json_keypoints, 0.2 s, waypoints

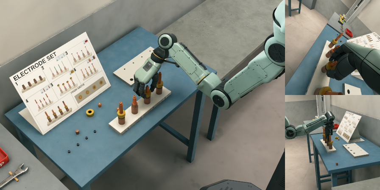R 592 77 91, 1 0 -100, 25 97 0, 31, tips 19 29 149, 31 80 150, 8 78 150, -13 48 80. Base. Camera -164 1037 1402, 43 -52 -74, -77 -63 0
{"arm": {"points": [591.4, 76.8, 210.5, 585.6, 51.9, 90.5, 598.4, 101.5, 90.5], "thumb": [19.2, 28.7, 148.8], "index": [30.7, 79.7, 150.1], "middle": [8.1, 78.3, 150.2], "ring": [-13.3, 48.2, 79.5]}, "base": [0.0, 0.0, 0.000]}

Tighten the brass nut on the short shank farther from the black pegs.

{"arm": {"points": [592.9, 76.6, 210.4, 585.7, 60.4, 90.5, 599.4, 91.2, 90.3], "thumb": [20.2, 40.7, 146.9], "index": [29.7, 75.7, 149.0], "middle": [8.1, 74.3, 148.2], "ring": [-13.3, 48.2, 76.5]}, "base": [0.1, 0.0, 0.000]}
